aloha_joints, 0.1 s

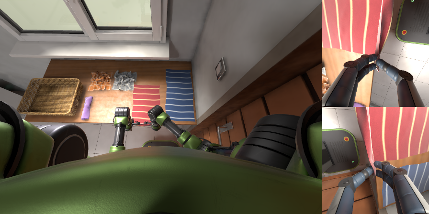R joints -47 -5 91 19 -102 49, 304 32 96, 27 0 -96, 96 -1 27, 0, tips 0 -10 145, 12 5 147, -12 5 147. L joints 1 -22 105 -1 -107 -1, 304 226 95, 27 0 -96, -96 0 -27, 0, tips 0 11 145, 12 -5 147, -12 -3 146. Torso joints 780. Base. Head 0 69. Camera 87 1 1009, 36 0 -93, 0 -100 0
[0.022, -0.379, 1.825, -0.012, -1.871, -0.025, 0.00, 0.000, 0.011, 0.145, 0.012, -0.005, 0.147, -0.012, -0.003, 0.146, -0.823, -0.091, 1.582, 0.323, -1.773, 0.850, 0.00, 0.000, -0.010, 0.145, 0.012, 0.005, 0.147, -0.012, 0.005, 0.147, 0.780, 0.000, 0.000, 0.000, -0.001, 1.200]

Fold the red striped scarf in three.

[0.018, -0.309, 1.796, -0.010, -1.878, -0.020, 0.00, 0.000, -0.010, 0.134, 0.012, 0.013, 0.138, -0.012, 0.013, 0.138, -0.770, -0.048, 1.557, 0.277, -1.777, 0.797, 0.00, 0.000, 0.011, 0.134, 0.012, -0.014, 0.137, -0.012, -0.012, 0.138, 0.780, 0.000, 0.000, 0.000, -0.001, 1.199]
